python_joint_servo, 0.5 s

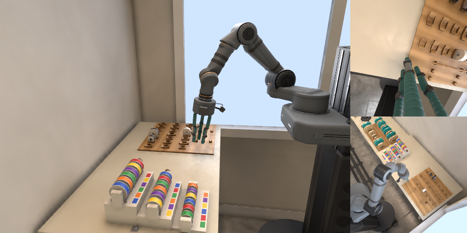R joints 48 -70 36 112 -14 28 -38, 533 20 76, 15 1 -99, 86 -50 12, 34. Torso joints 748. Base. Camera 434 1081 556, 18 -93 -32, -98 -19 -3
arm.servo_j([0.838, -1.230, 0.636, 1.949, -0.248, 0.486, -0.669])
arm.gripper.move(0.034)
torso.move(0.748)
base.move(0.000, 0.000, 0.000)

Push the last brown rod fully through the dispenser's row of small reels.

arm.servo_j([1.046, -1.123, 0.642, 1.925, -0.140, 0.483, -1.079])
